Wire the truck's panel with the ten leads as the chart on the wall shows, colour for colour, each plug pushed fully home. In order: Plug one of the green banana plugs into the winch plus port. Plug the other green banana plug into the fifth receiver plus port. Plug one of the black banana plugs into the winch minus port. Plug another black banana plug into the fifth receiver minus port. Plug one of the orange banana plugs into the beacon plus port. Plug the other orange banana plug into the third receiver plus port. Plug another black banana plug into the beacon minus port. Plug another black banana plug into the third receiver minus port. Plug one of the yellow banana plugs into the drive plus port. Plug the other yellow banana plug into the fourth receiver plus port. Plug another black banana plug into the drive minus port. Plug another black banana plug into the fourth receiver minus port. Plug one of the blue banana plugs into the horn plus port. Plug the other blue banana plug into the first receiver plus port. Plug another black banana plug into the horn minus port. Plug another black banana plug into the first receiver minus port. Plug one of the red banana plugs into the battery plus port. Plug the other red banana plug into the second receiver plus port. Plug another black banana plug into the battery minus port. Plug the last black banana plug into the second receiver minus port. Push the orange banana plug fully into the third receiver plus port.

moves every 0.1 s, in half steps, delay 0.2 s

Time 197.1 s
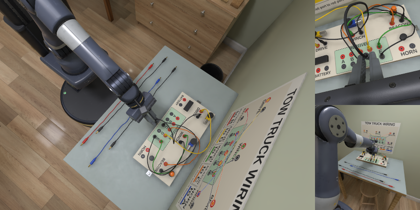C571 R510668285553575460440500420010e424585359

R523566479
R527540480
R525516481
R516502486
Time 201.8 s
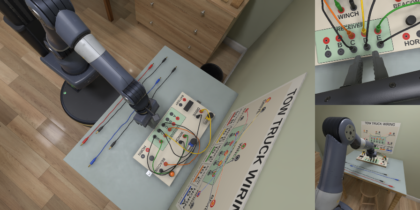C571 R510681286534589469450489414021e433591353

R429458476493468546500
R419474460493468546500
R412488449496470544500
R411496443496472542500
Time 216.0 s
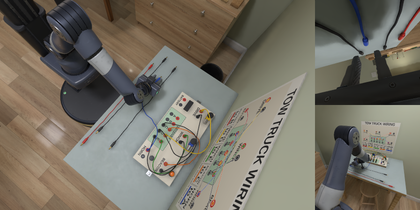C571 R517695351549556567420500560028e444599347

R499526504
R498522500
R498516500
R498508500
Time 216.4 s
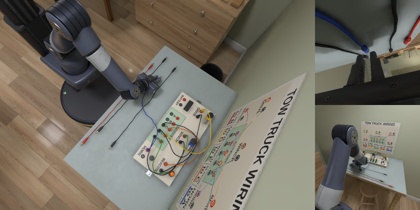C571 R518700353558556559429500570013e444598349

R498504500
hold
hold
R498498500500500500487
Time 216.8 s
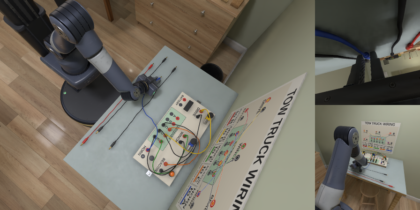C571 R518703353558556559429500570013e445600347

hold
hold
hold
hold
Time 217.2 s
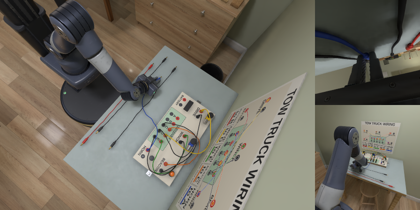C571 R517703353558556559429500570010e445600347

hold
hold
hold
R500500500
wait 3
R498480502
R500458498
R504436486492494499500
R510418471482486497500
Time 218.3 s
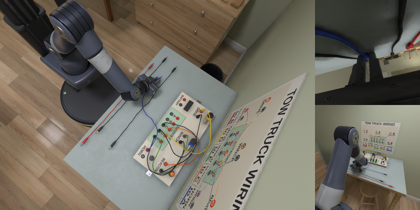C571 R518701353558556559429500570010e445599348

R516406460476480499500
R521402451472478498500
R522400449468476497500
R522398447468476497500
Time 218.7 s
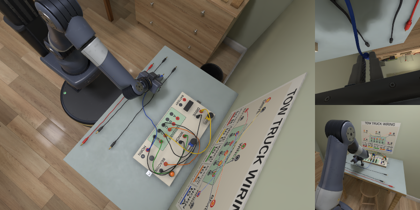C571 R520685347554562557423509563010e438593353

R522400449468476497500
R522404449468476495500
R524404443463474493500
R527412437455474487500
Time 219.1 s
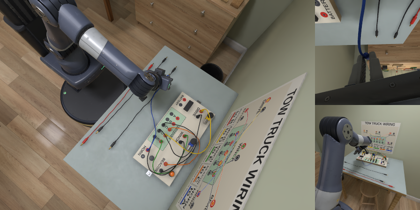C571 R525663336545575549413523545010e435591355

R530420432448474480500
R531430426443474478500
R534442420438474479500
R536450416434474478500
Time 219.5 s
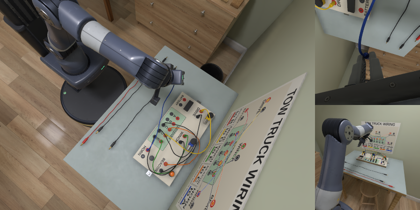C571 R531644322544584531410541516010e437592354

R539458415434476478500
R539462415432478478500
R537466414432482480500
R537466414432484482500
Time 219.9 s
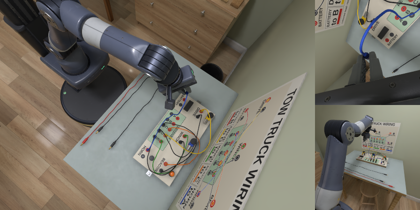C571 R539633304554584500418552476010e439594353

R537466412433484486500
R534470418437486491500
R521490436442486496500
R505514464447488500500
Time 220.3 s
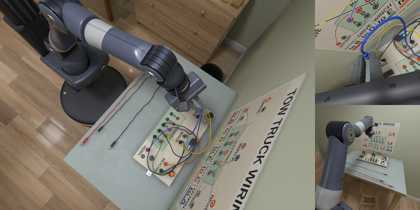C571 R547625285565569470430540441010e441595352

R478548509462492500500
R456574550475494503500
R445586571491496509500
R445588573501496518500
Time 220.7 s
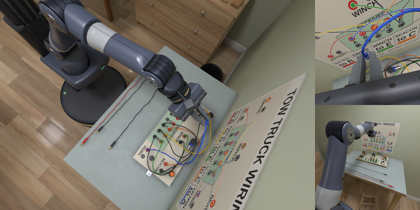C571 R549628277569554452436515425010e439593354

R445588571507496523500
R448586569507496523500
R450592566507496523500
R457596558509496522500
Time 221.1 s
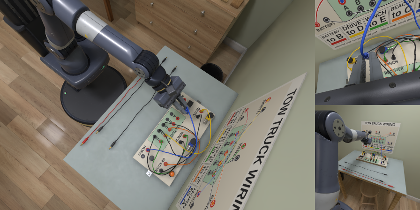C571 R538647293565560453438506422010e430587363

R472606538511498522500
R487616520513498522500
R504616501515498522500
R518600486515500520500
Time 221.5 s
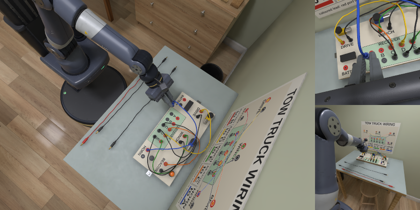C571 R529668305555572458439501421010e431586365

R537562471510500512500
R548528462
R543506466
R530500476
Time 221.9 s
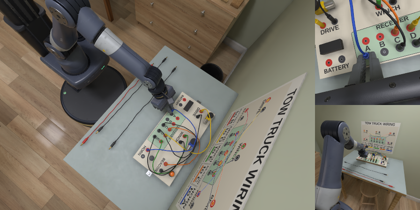C571 R533689302545583466440500420010e445595357

R514498488
hold
hold
hold
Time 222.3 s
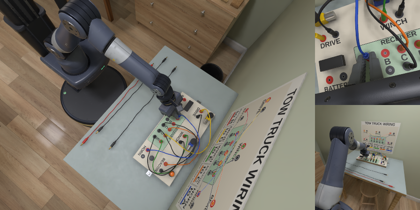C571 R540691297545583467440500420010e450601353

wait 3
R498500500
R498502500
R498504500
R498506500
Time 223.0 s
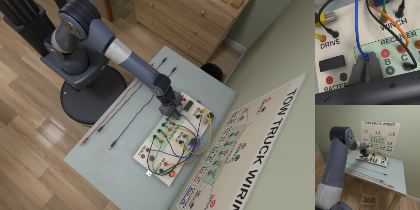C571 R540691297545583467440500420010e450601353

R498508500
R498508500
R498510502
R498514502
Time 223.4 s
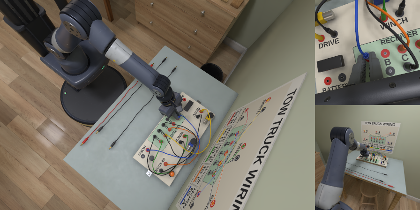C571 R540692297545583466440500420010e451601353

R498518502
R498518500502500502500
R496520501503500505500
R496522501
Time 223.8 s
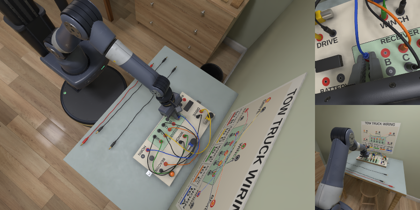C571 R540694297545582466440500420010e451602353

R496526501503500505500
R496524501
hold
R496520501
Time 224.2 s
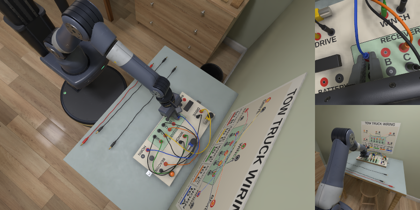C571 R540695297545583466440500420010e452602352

R496512501
R498504500502500502500
R498498500
R498496500
R498494500500500500500
